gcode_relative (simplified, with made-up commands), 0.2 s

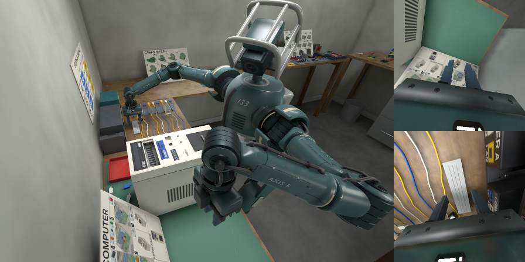R 513 -489 40, 0 0 -100, 100 -2 0, 55. L 400 390 326, 0 0 -100, -14 99 0, 27. Base. Camera 534 601 759, -30 -74 -60, -93 37 2

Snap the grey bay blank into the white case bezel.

T1 G91 G1 X-0.3 Y-0.1 Z-16.3 A-0.2 B0.0 C-0.1 S55.3
